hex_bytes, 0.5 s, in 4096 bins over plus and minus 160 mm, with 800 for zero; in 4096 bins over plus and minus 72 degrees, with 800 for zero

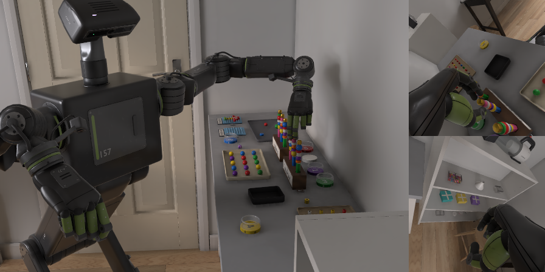R -218 420 675, 1 100 0, 82 -1 -57, 13, tips 17 27 106, 18 67 107, 7 44 74, -10 40 66, -21 39 60. L 274 499 1392, 0 100 0, 30 0 95, 21, tips 15 -29 124, 23 -65 125, 7 -65 125, -10 -40 66, -21 -39 59. Base. Camera 660, -1 34 94, 100 4 0

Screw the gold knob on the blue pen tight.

800800800800800800DD08008008008008008008008008008008008008008008008167FD800800800800F398017CA8028008568018008668057F380080C7FE80D7FF800800800
